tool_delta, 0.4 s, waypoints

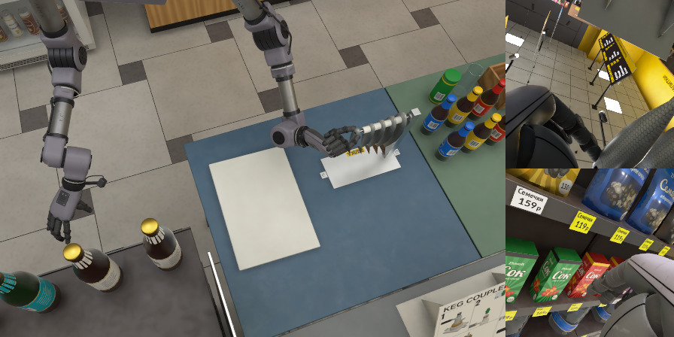R -504 1295 407, -2 98 -21, -43 -20 -88, 96, tips 15 -12 123, 26 105 124, 5 106 125, -16 106 122, -40 102 103. L 330 1073 618, 83 -50 25, -19 18 97, 7, tips 15 -30 124, 21 -59 126, 5 -45 62, -12 -43 56, -28 -40 50. Base. Camera 1340, 3 91 42, 100 -3 0

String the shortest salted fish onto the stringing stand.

R500500500t500500500 L510502517500500500493t501492498i499508497m500500500r500500500l500500500 B500500500
